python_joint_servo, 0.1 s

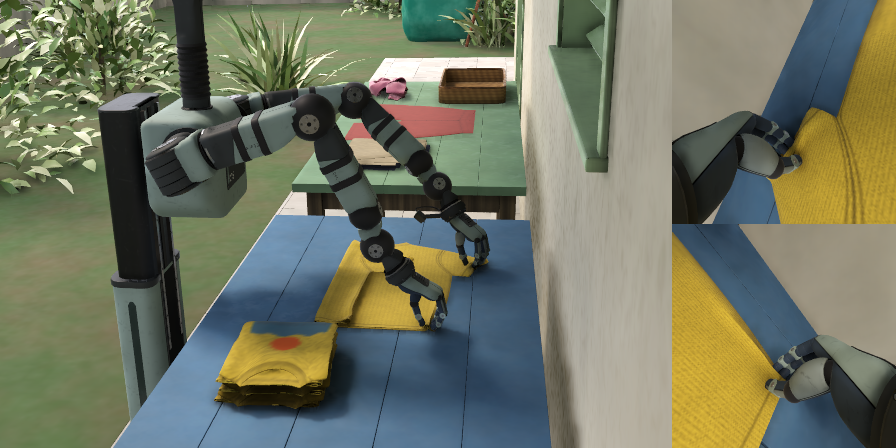R joints 115 -1 6 97 6 21 1, 573 -168 814, 3 0 -100, 100 1 3, 11, tips 13 26 105, 18 50 106, 4 49 106, -11 51 102. L joints 101 18 27 67 1 -6 -50, 652 161 814, 4 -2 -100, -87 49 -4, 12, tips 13 -27 104, 18 -52 105, 3 -51 105, -11 -48 102. Torso joints 725. Base. Camera 690 -1842 1640, -17 93 -34, 99 17 -4
right.servo_j([2.013, -0.017, 0.104, 1.696, 0.103, 0.363, 0.019])
right.gripper.move(0.011)
right.move_thumb(0.013, 0.026, 0.105)
right.move_index(0.018, 0.050, 0.106)
right.move_middle(0.004, 0.049, 0.106)
right.move_ring(-0.011, 0.051, 0.102)
left.servo_j([1.756, 0.312, 0.472, 1.173, 0.017, -0.106, -0.873])
left.gripper.move(0.012)
left.move_thumb(0.013, -0.027, 0.104)
left.move_index(0.018, -0.052, 0.105)
left.move_middle(0.003, -0.051, 0.105)
left.move_ring(-0.011, -0.048, 0.102)
torso.move(0.725)
base.move(0.000, 0.000, 0.000)

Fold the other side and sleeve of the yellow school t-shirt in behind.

right.servo_j([2.012, -0.018, 0.104, 1.704, 0.104, 0.372, 0.021])
right.gripper.move(0.002)
right.move_thumb(0.013, 0.031, 0.105)
right.move_index(0.018, 0.044, 0.106)
right.move_middle(0.004, 0.043, 0.106)
right.move_ring(-0.011, 0.046, 0.102)
left.servo_j([1.758, 0.318, 0.469, 1.185, 0.014, -0.100, -0.877])
left.gripper.move(0.004)
left.move_thumb(0.013, -0.031, 0.104)
left.move_index(0.018, -0.047, 0.105)
left.move_middle(0.003, -0.046, 0.105)
left.move_ring(-0.011, -0.043, 0.102)
